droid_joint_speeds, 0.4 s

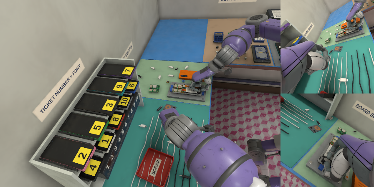R joints 89 65 -70 132 43 -67 68, 468 -167 25, -2 14 -99, 100 8 0, 2, tips 17 34 107, 18 58 109, 6 43 68, -10 41 60. L joints 134 54 -104 97 117 -45 -30, 562 137 130, 5 -11 -99, -45 88 -12, 0, tips 33 -78 94, 29 -110 122, 5 -40 64, -10 -37 59. Torso joints 337. Base. Camera 501 504 719, 28 -64 -71, -96 -25 -15

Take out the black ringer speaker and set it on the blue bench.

[0.09, -0.01, 0.07, 0.04, 0.14, -0.11, -0.03, 1.00, 0.000, -0.009, 0.006, -0.001, 0.006, 0.007, 0.000, 0.000, -0.005, 0.000, 0.003, -0.004, 0.00, 0.00, 0.00, -0.01, 0.00, 0.00, 0.00, 1.00, 0.000, 0.000, 0.000, 0.000, 0.000, 0.000, 0.000, 0.000, 0.000, 0.000, 0.000, 0.000, 0.000, 0.000, 0.000, 0.000]
